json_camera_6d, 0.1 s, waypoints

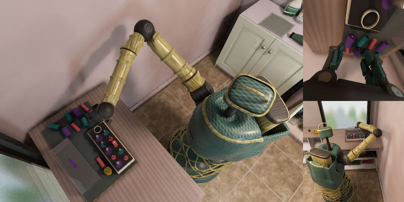R -348 80 1158, -51 14 85, -72 47 -51, 55. Base. Camera 1212, 3 -47 -88
{"arm": {"position": [-0.348, 0.080, 1.158], "rotation": [0.468, 0.872, 0.140, -0.721, 0.469, -0.509], "gripper": 0.055}, "base": [0.000, 0.000, 0.000]}

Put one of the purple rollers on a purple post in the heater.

{"arm": {"position": [-0.377, 0.070, 1.205], "rotation": [0.410, 0.912, 0.011, -0.816, 0.372, -0.443], "gripper": 0.055}, "base": [0.000, 0.000, 0.000]}
